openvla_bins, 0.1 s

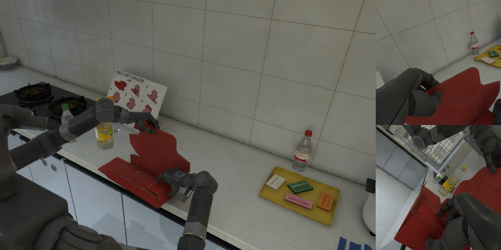R -99 258 1196, -43 59 69, -68 -71 18, 31, tips 15 14 125, 15 77 125, 6 43 74, -10 41 66, -22 39 60. L -148 38 1205, 42 79 44, -66 60 -45, 0, tips 18 -59 115, 21 -70 125, 4 -67 124, -12 -65 122, -28 -81 110. Base. Camera 1702, 4 -86 -51

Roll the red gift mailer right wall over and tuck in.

128 129 128 122 131 122 61 128 132 128 129 130 128 128 128 128 128 128 128 128 128 128 128 128 128 128 128 128 0 128 128 128 128 128 128 128 128 128 128 128 128 128 128 128 128 128 128
